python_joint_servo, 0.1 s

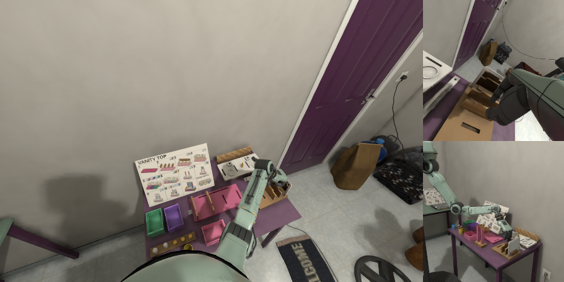R joints 52 27 72 -27 -73 48, 434 -564 123, 0 0 -100, -12 -99 0, 6, tips 19 39 149, 21 74 150, 8 53 89, -13 48 80. Torso joints 730. Base. Head -23 43. Camera 106 -34 955, 67 -29 -69, -40 -92 0
arm.servo_j([0.899, 0.471, 1.249, -0.463, -1.269, 0.831])
arm.gripper.move(0.006)
arm.move_thumb(0.019, 0.039, 0.149)
arm.move_index(0.021, 0.074, 0.150)
arm.move_middle(0.008, 0.053, 0.089)
arm.move_ring(-0.013, 0.048, 0.080)
torso.move(0.730)
base.move(0.000, 0.000, 0.000)
head.move(-0.409, 0.759)

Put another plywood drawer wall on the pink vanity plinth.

arm.servo_j([0.903, 0.480, 1.210, -0.468, -1.242, 0.844])
arm.move_thumb(0.019, 0.038, 0.149)
arm.move_ring(-0.013, 0.049, 0.079)
head.move(-0.409, 0.761)
